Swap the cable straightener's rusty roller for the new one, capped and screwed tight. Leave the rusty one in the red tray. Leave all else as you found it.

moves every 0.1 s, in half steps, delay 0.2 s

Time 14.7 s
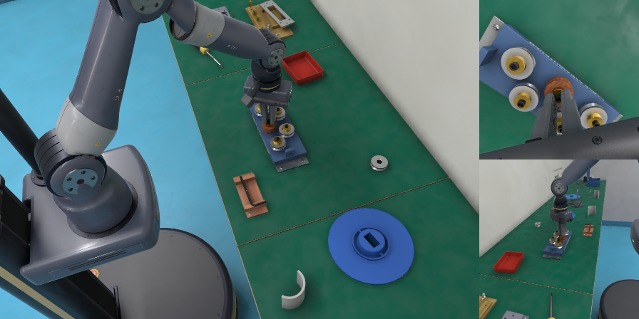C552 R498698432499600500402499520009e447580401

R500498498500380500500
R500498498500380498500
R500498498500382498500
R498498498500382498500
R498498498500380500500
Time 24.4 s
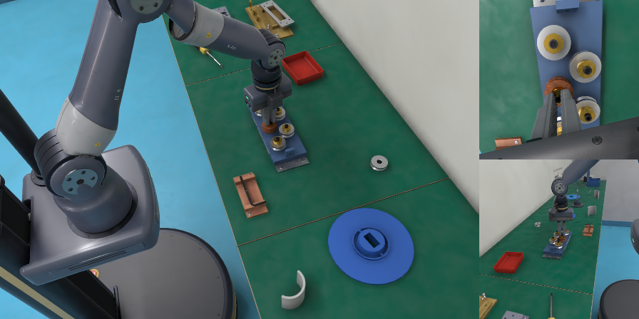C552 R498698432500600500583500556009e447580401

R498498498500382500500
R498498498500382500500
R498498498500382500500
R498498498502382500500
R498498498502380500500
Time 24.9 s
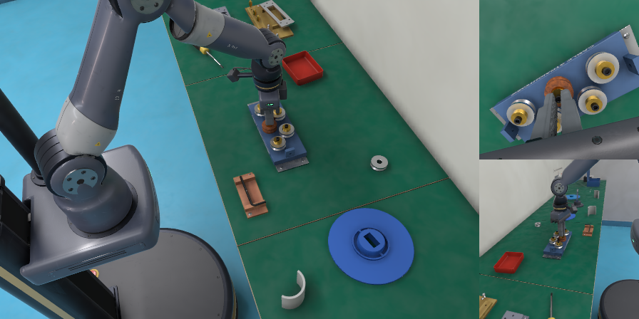C552 R498698432500600500486500599009e447580401

R498498496500380498500
R498498496500382498500
R498498496500382500500
R498498496500384500500
R500498496500382500500
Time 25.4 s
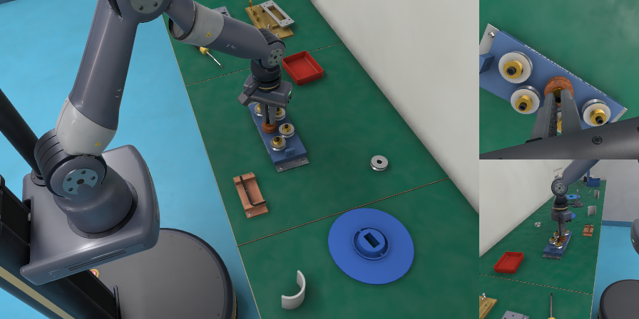C552 R498698432500600500405500531009e447579401

R500498496500380500500
R500498496500380500500
R500498496500382498500
R500498496502380498500
R500498496500380500500
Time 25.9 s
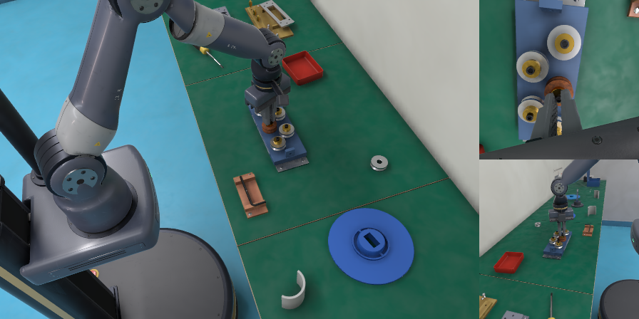C552 R498698432499600500429499429009e447580401

R500498496500382498500
R500498496500400498508
R500498498500480500500
R500500498500564500500
R500500498500606500500
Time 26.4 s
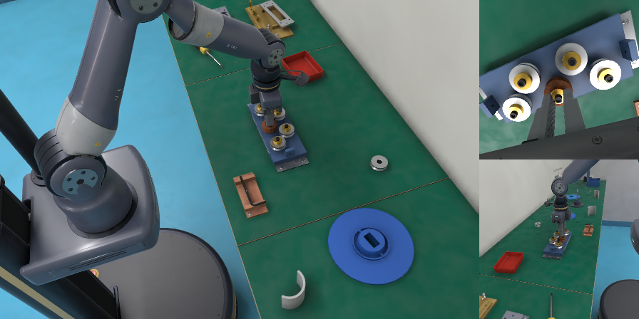C552 R498698432500600500519500402017e447579401

R500498498500614500500
R498498500500614500500
R498498500500612500500
R498498498500614500500
R500500498498614502500
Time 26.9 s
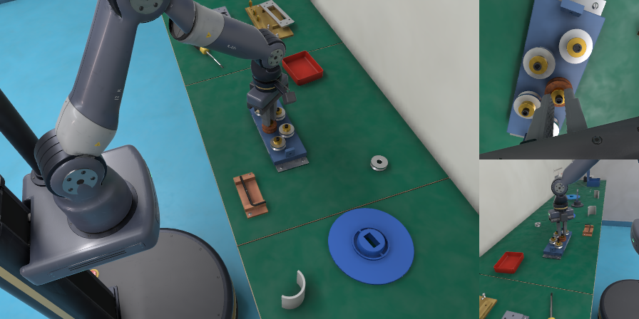C552 R498698432500600500429500429017e447579400

R500500498498612502500
R498498498500612500500
R498498498500614500500
R500498498500616500500
R500500500500612500500
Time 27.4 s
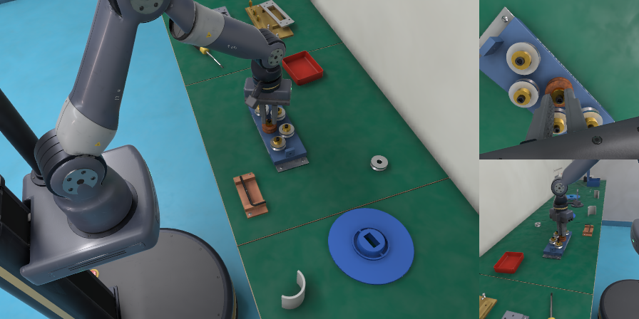C552 R498698432500600500404500528017e447580401

R498498500500612500500
R498498498500614500500
R498498498500614500500
R500500498500612502500
R500500498500612502500
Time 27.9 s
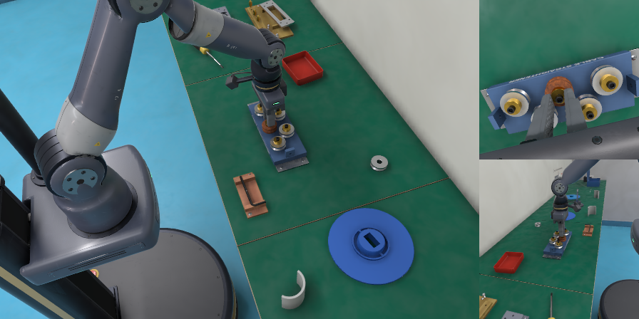C552 R498698432500600500479500598017e447579401

R498498498500614500500
R498498500498614500497
R498498500498614500500
R500500498500606500497
R500498498500568500500
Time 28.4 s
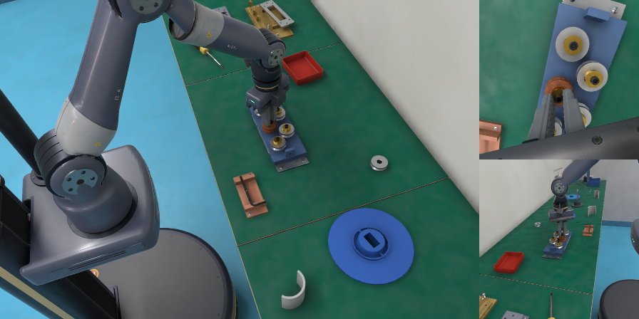C552 R498698432500600500575500566014e447580401

R498498498500524500497
hold
hold
R500498500502454500500
R500498500502408500500
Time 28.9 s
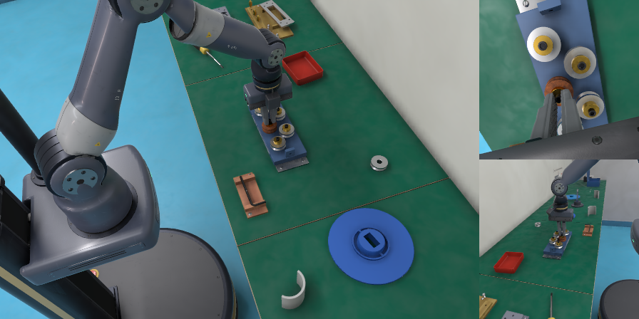C552 R498698432500600500595500531009e447580401

R500498498500390498500
R498498498500392498500
R498498498502392500500
R498498498502390500500
R498498498500390500500
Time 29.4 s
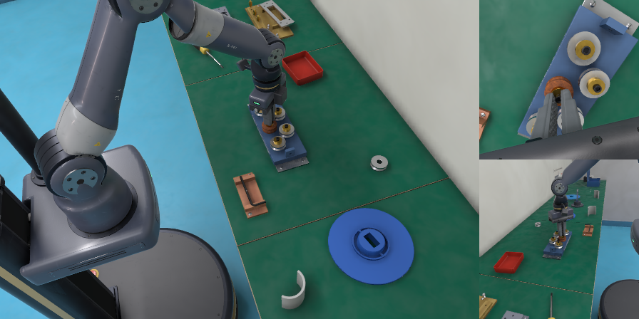C552 R498698432500600500540500592009e447580401

R498498498500390500500
R498498498500390500500
R498498498500390500500
R498498498500390500500
R498498496500388500500
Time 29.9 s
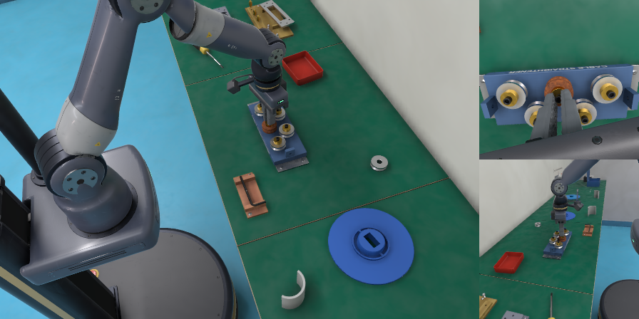C552 R498698432500600500442500582009e447580401

R498498496502390500500
R498498496502390500500
R500498496500390498500
R500498496500390498500
R500498496500390498500
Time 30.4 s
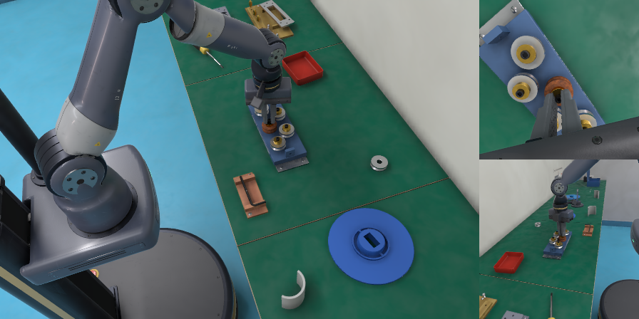C552 R498698432499600500400499492009e447580401

R500498496500392500500
R500498496500388500500
R500498496500388498500
R500498496502392498500
R500498498500398500500
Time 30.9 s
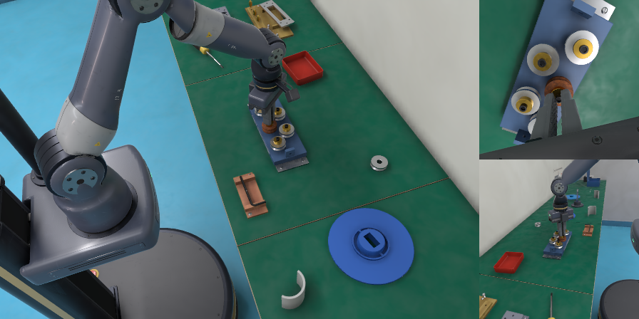C552 R498698432499600500456500410009e447580401

R500496498500438500500
R500496498500478498500
R500494498
hold
hold
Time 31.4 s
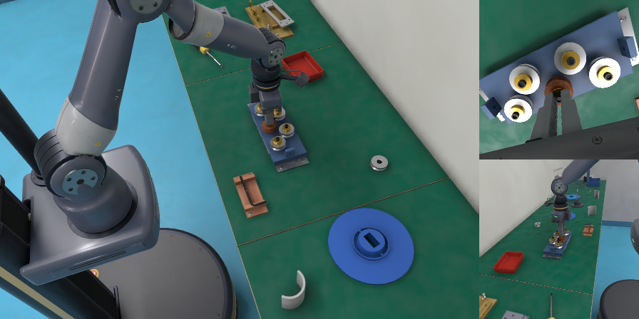C552 R498698432500600500514500401009e447579401

hold
R500500498500500500497
R500502498500500500520
hold
hold
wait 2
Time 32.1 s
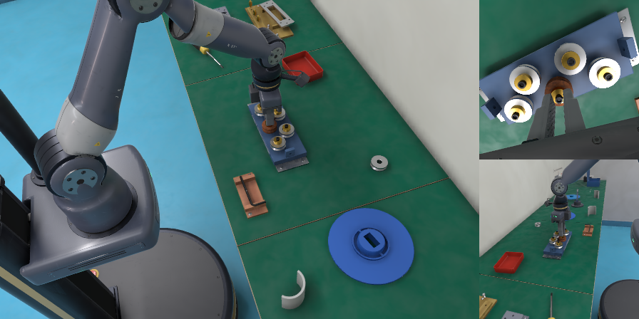C552 R498698432500600500514500401019e447579401

hold
R498500498
R498504498
R498510498
R498512500
R500512500
hold
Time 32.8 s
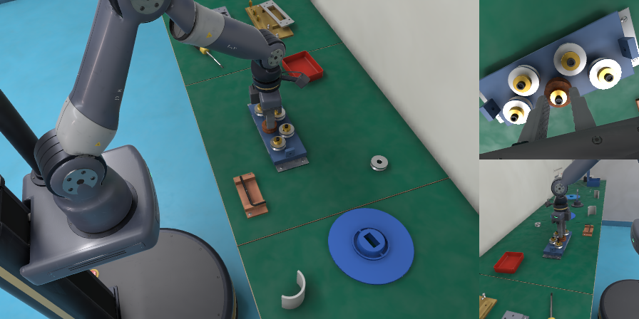C552 R498699432500600500514500401029e448580401

hold
R498498498502500500495
hold
R498498498500500500495
R498498498500500500495
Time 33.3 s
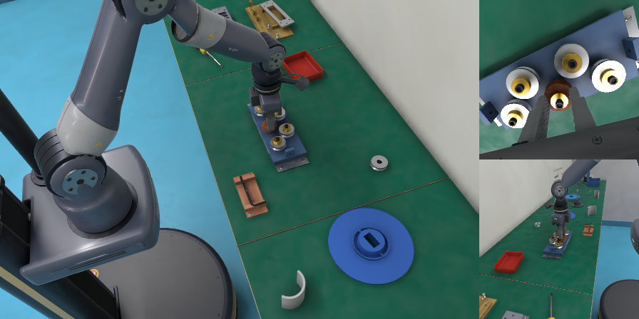C552 R498701432500600500514500401026e449581401

R500498498500500500495
hold
R498500498500500500495
hold
hold
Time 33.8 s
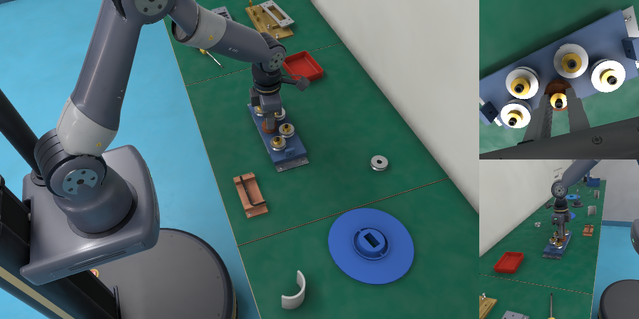C552 R498701432500600500514500401021e449581401

hold
R500496498500498500500
R500492498500496500500
R500482500500494500500
R498474500500492500500
R492468497500492500500
R483466492500494500500
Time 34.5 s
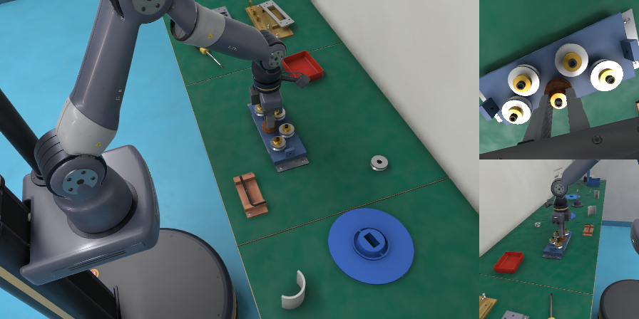C552 R498698432500600500517500401021e448580401

R463472487
R445482481500498500500
R442502479500498500500
R449522482500498500500
R467544489
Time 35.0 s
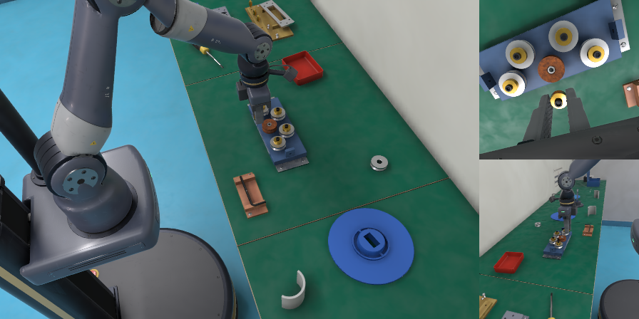C552 R490692429500600500521500402021e440574397

R484558495
R494560496
R498554498
R500542498
R500528498
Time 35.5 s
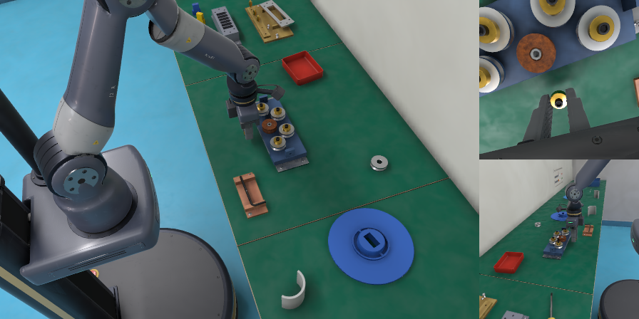C552 R483705427500600500522500402021e443576400

R500514498
R498508498
hold
hold
hold
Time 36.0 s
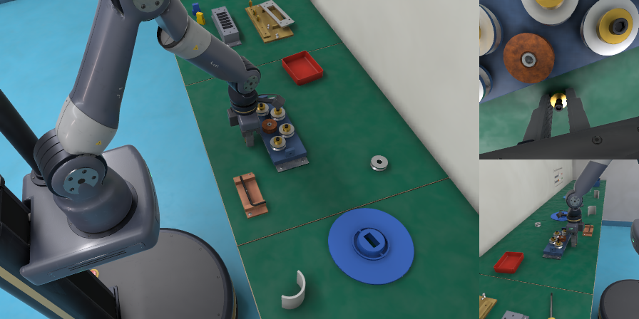C552 R484711427500600500522500402021e447580403

R500500500
hold
R500502498
hold
hold
R498502498500500500511
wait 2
